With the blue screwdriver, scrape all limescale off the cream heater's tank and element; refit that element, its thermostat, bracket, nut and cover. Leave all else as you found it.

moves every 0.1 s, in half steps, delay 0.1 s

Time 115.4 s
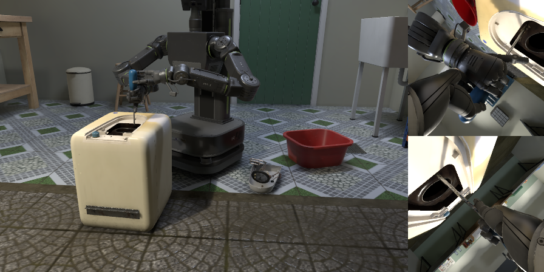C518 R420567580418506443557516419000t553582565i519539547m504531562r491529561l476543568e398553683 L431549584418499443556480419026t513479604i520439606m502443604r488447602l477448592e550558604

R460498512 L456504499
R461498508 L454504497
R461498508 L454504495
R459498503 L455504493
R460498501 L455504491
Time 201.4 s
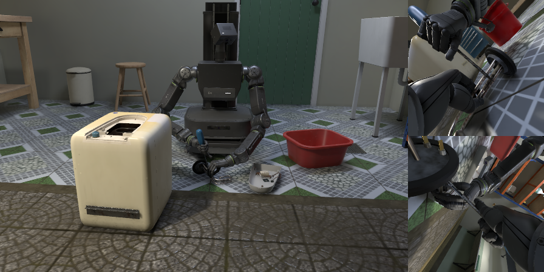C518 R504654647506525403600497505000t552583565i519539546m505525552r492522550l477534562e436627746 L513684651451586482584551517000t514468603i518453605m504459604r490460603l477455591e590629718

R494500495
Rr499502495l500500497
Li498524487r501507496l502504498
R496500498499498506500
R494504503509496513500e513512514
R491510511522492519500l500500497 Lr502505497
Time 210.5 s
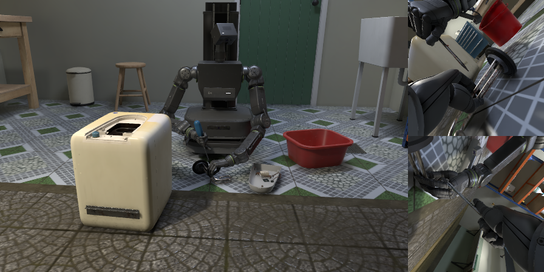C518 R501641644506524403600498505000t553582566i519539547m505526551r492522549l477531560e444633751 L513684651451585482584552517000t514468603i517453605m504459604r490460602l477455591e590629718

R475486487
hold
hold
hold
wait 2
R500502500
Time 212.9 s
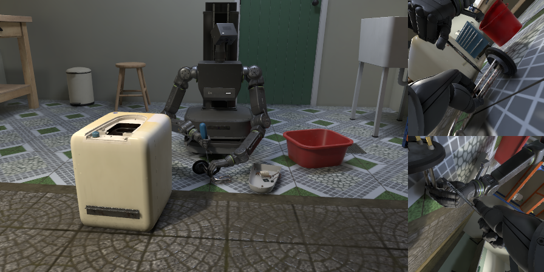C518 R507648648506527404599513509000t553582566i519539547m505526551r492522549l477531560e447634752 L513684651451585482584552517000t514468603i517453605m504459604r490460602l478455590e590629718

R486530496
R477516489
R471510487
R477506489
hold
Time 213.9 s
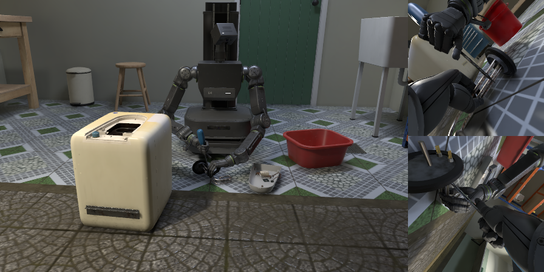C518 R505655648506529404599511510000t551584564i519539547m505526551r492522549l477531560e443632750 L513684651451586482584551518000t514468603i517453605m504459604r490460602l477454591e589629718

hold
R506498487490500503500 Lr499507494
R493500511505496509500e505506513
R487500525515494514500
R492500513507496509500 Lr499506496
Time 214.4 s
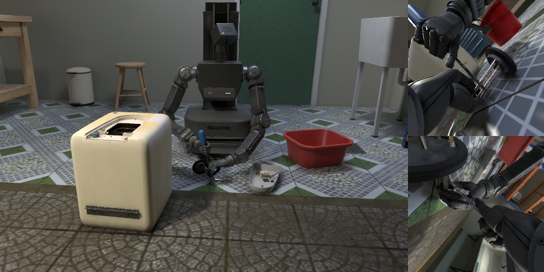C518 R506655645506523403599509508000t552584564i519539547m505526551r492522549l477531560e444632748 L513684651451585482584551518000t514468603i517453605m504459604r492459600l477454591e589629718

R501498492494500501500 Ll500499501
R507500477484504496500
R509500475 Lr500505496l501500500
R501502492501500506500
R492506513518496514500
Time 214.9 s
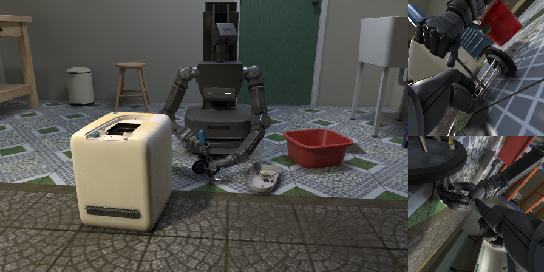C518 R507655644505522403599509508000t552583564i519539547m505526551r492522549l477531560e445633748 L513684651451585482584552518000t514468603i517453605m504459604r490459600l477453591e590629718

R484508530534492522500
R478512538539492525500 Lr501504497
R478510536539492525500
R480508530530494520500
R486498513507498509500
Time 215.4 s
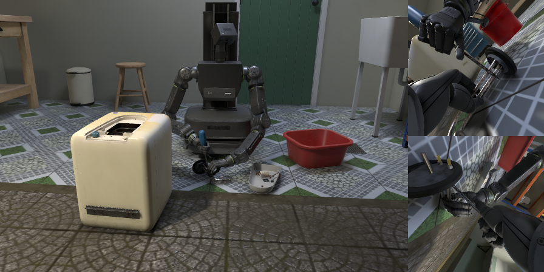C518 R505657649506540408598516514000t552583565i519539547m505526551r492522549l477531559e446634750 L513684651451585482584552518000t514468603i517453605m504459604r490459600l478453591e590629718

R494492497486500498500e499502512
R497490492482500496500
R499492494488500499500
R494500501505496507500l500500496
R493506509518496514500
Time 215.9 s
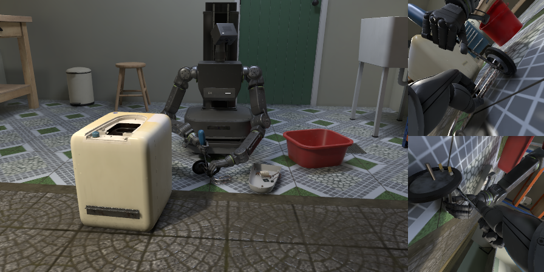C518 R504657650506540408598516513000t552584564i519539547m505526551r492522549l477531560e446634752 L513684650451585482584551518000t514468603i517453605m504459604r491458600l478453591e589629718

R493504505513496512500
R496498500500498504500
R501492490482500496500 Lr500503498
R502490486475502493500
R499494494488500499500
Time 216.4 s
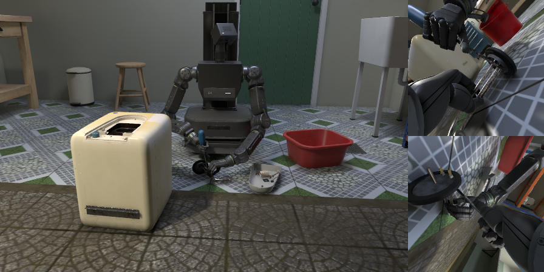C518 R504657651506543410597517515000t552583564i519539547m505526551r492522549l477531559e446634751 L513684651451585482584552518000t514468603i517453605m504458604r491458600l478453591e590629718

R496502504507496509500
R493506509518496514500
R493506509517496514500
R496498500500498504500
R499492490482500496500e501502508
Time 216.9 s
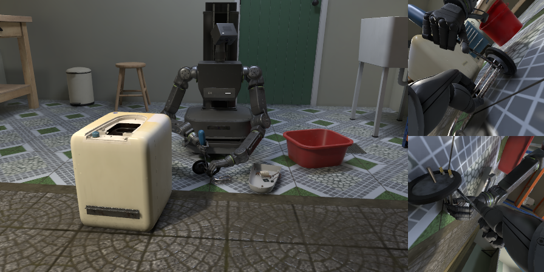C518 R504657651505545411597518515000t552583565i519539547m505526551r493522549l477531559e446634750 L513684651451585482584552518000t514468603i517453605m504458604r490458600l478453591e590629718

hold
R497496494490500499500
R496502504509498509500
R493508509520496514500
R493504505513496512500
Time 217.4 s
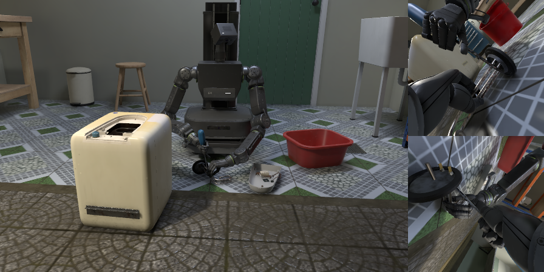C518 R504657650506541409598517514000t552583564i519539547m505526551r493522549l477531559e446634752 L513684651451585482584552518000t514468603i517453605m504459604r490458600l478453591e590629718

R496498498496498502500
R499492490481500494500
R501490488475502491500 Lt499464479r500502499
R499494494490500501500
R495502506509496509500
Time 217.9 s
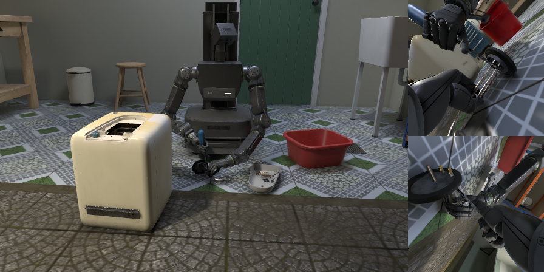C518 R504657650506540409598516514000t552583564i519539547m505526551r493522549l477531559e446634751 L513684651451585482584552518000t514468603i517453605m504459604r490458600l478453591e590629718

R493506509518496514500
hold
R498498496496500502500
R504490486479502494500e505504509 Lt499464478i498527485m501517487r500503498l499499500
R512486485471502489500e509506513
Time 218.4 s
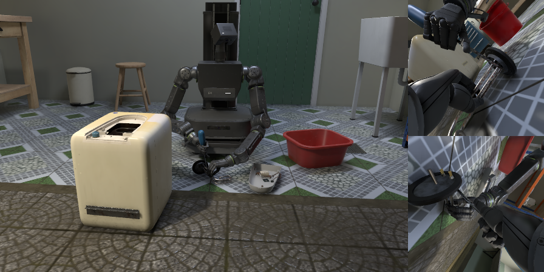C518 R504657651505545411597518515000t552583565i519539547m505526551r493522549l477531559e446634751 L513684651451585482584552518000t514468603i517453605m504458604r490458601l478453591e590629718

R518480488471502491500e513506512
R519464494479502494500
R513444495 Lr500502499l500501500
R490422485492502497500
R467412472494502499500
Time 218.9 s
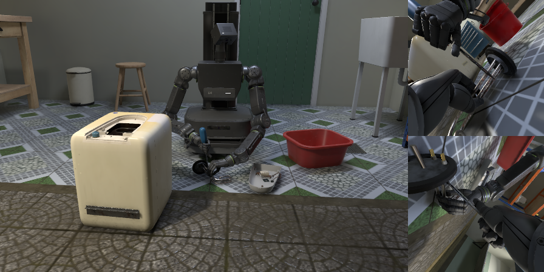C518 R507651649506530405598514511000t554582566i519539547m505526551r492522549l477531559e448635752 L513684651451585482584552518000t514468603i517453605m504458604r489458601l477453591e590629718

R465430474
R476458483496500500500
hold
hold
R498498500
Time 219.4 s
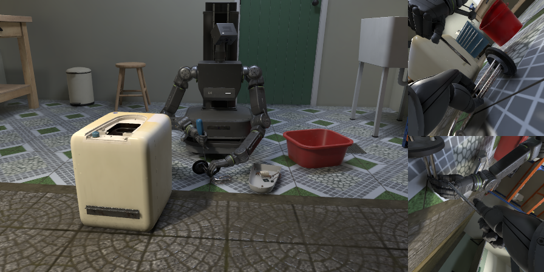C518 R502641645506528404599514510000t554582566i519539547m505526551r492522549l477531559e445633749 L513684651451585482584552518000t514468603i517453605m504458604r489458601l477453591e590629718

hold
hold
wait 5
Re468480484
Re432454464
Re407430447
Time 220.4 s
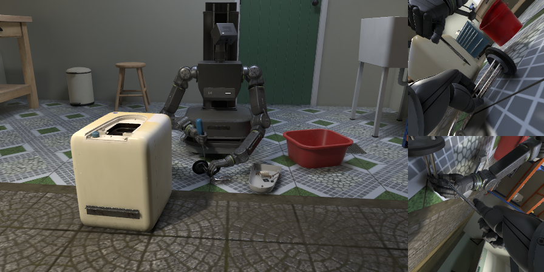C518 R502640645506527404599514510000t554582566i519539547m505526551r492522549l477531559e444632749 L513684651451585482584552518000t514468603i517453605m504458604r489458601l477453591e590629718

Re408418441 Lr501501500
Re420418442
Re436422446
Re447428450 Lr500503499
Re459432453
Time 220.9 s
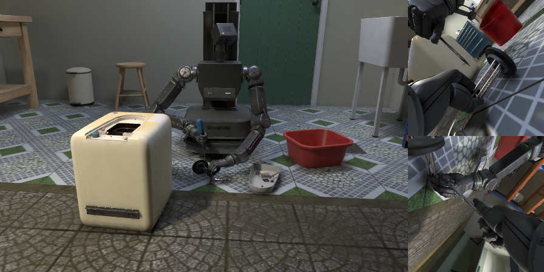C518 R502640645505527404599514510000t554582566i519539547m505526551r492522549l477531559e428619739 L513684651451585482584552518000t514468603i517453605m504458604r490457601l477453591e590629718

Re467438456
Re475442459
Re479444459
R500498500e483444460
R498474500502500498500e478436461 L500492502e506496497
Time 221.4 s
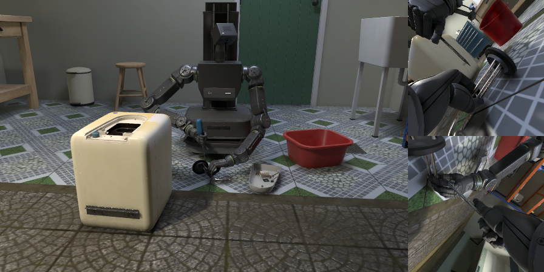C518 R502640645506527404599514510000t554582566i519539547m505526551r492522549l477531559e422608731 L513684651451585482584552518000t514468603i517453605m504458604r489458601l477453591e590629718

R494440499506502497500 L500470502e525494495
R482436498513510491500 L504444500496504500500e543488491
R468458498522518486500 L512422499488508497500e557482491
R456488497528524481500 L524420499481514492500t501461476i498521488l501502500e566476489
R450508496531526477500 L536432500471518489500e563476491
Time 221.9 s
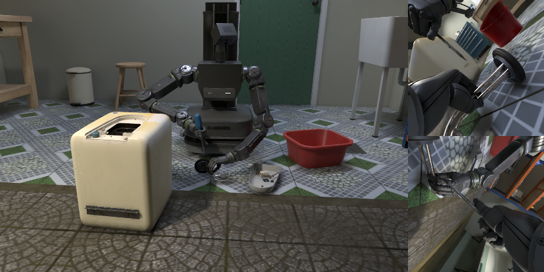C518 R499633645502534406599509505000t554582566i519539547m505526551r492522549l477531559e416594726 L514677650452585480585551514000t511471604i518458604m504459604r489458601l476451591e598627717

R448516494531530475500 L544446501465522486500
R448520494531530475500 L546454499462524483500
R450520494531532473500 L546456499460526481500
R452520494529532473500 L544458499460526481500
R454520495527534473500 L544460499460526481500t503461476i498519489l501504499
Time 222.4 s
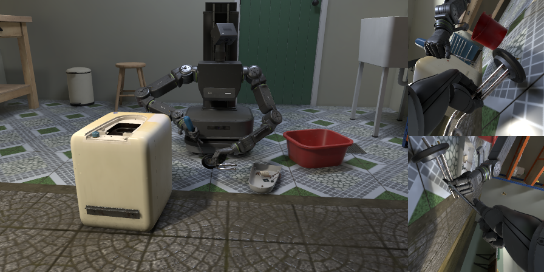C518 R490636644493551414599494488000t554582566i519539547m505526551r492522549l477531559e414594729 L522667650457584467590543493000t511471604i518458604m504459604r489458601l477451592e607623716

R458518495525534473500 L542460499460526481500
R460518495524536471500 L540462499460526481500
R464518494522536470500 L536462498462526482500
R468518494520536468500 L534466500462526482500
R473520493520536468500 L530466499460526483500
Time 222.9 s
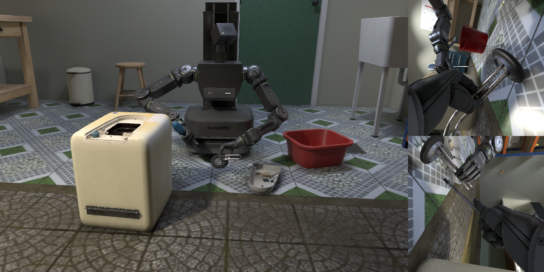C518 R481641643486567427591480464000t554582566i519539547m505526551r492522549l477531559e414596732 L530660649460578452591526467000t511471604i518458604m504459604r489458601l477452592e615619716

R479520494518536468500 L526468499460526483500
R485520492516536468500 L522468499460526483500
R491520491512536467500 L520470498460526481500
R495520489510536465500 L516472500460526481500t504460476r500501500l501504499
R501520490508536465500 L512474499460526481500e519478492
